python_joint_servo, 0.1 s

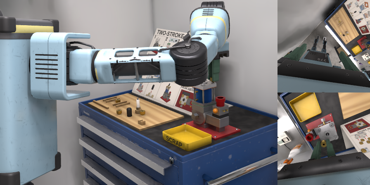R joints 89 84 -61 91 -91 108 50, 369 -575 177, 0 0 -100, 69 73 0, 18. L joints 163 -2 -117 58 -25 106 -126, 360 -10 478, 0 0 -100, 0 -100 0, 110. Torso joints 507. Base. Camera -997 -889 558, 88 37 -29, 37 -93 -6
right.servo_j([1.550, 1.469, -1.065, 1.591, -1.580, 1.880, 0.875])
right.gripper.move(0.018)
left.servo_j([2.838, -0.032, -2.035, 1.017, -0.434, 1.841, -2.204])
left.gripper.move(0.110)
torso.move(0.507)
base.move(0.000, 0.000, 0.000)

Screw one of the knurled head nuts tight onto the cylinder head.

right.servo_j([1.579, 1.471, -1.110, 1.590, -1.578, 1.865, 1.367])
right.gripper.move(0.009)
left.servo_j([2.833, -0.034, -2.036, 1.015, -0.434, 1.840, -2.206])
torso.move(0.508)
